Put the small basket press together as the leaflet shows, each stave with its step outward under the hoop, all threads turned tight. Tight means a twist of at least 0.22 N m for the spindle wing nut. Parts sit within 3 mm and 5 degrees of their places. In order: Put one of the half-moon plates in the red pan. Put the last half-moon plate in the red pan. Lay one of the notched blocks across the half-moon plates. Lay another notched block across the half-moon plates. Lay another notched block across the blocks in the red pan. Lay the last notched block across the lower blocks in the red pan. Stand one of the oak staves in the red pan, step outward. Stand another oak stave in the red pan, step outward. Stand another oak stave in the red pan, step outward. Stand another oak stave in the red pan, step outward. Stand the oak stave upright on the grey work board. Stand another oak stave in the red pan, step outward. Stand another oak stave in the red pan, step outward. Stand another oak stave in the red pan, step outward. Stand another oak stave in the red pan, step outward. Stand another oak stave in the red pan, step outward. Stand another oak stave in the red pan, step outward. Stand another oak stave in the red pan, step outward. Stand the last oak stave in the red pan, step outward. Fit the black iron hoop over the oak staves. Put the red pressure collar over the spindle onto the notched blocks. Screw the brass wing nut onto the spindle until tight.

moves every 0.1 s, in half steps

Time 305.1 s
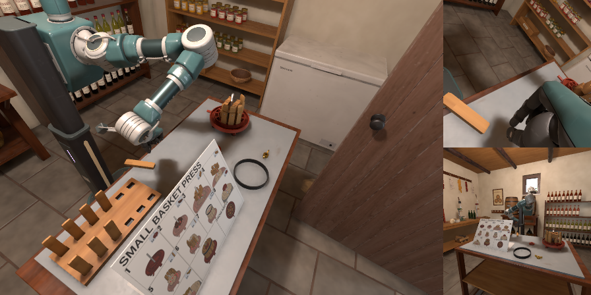C546 R448647389500600500501500600000t515538624i516553626m506544574r490540566l479539560e491564423

R492504503498500496500t500492500i499511500
R484510505499500490500t500487500i499517500
R471522507500502480500t500483500i499520500
R459534510499504472500t500484500i499517499
R449540513499506468500
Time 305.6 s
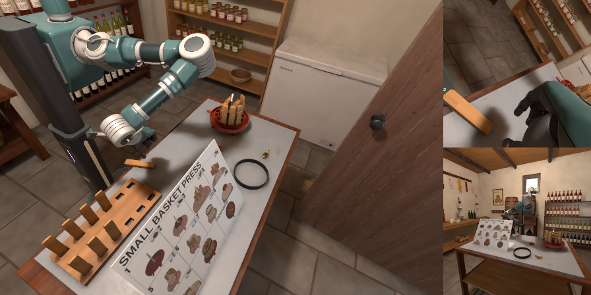C546 R442653390516599499503500600026t515519624i515575625m506544574r490540566l479539560e490567415

R446542515499506464500i500505500
R446546515497506464500
R446546515497506464500
R446544515497504464500
R451542514497504466500
